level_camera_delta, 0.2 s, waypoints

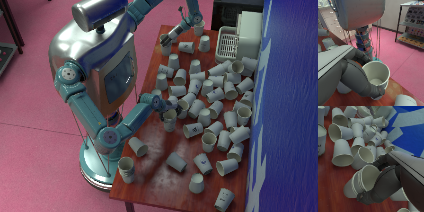R 9 1511 1141, 0 100 0, 86 0 50, 63, tips 15 8 124, 21 86 125, 4 86 125. L 1 1504 1683, -45 82 34, 57 -3 82, 60, tips 15 -9 125, 21 -85 126, 4 -84 126. Base. Camera 1614, -2 78 62, 100 3 0

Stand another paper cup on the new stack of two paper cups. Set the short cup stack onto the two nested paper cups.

R500500500500500500509t500494500i500506500m500506500 L500500500500500500509t500506500i500494500m500493500 B500500500
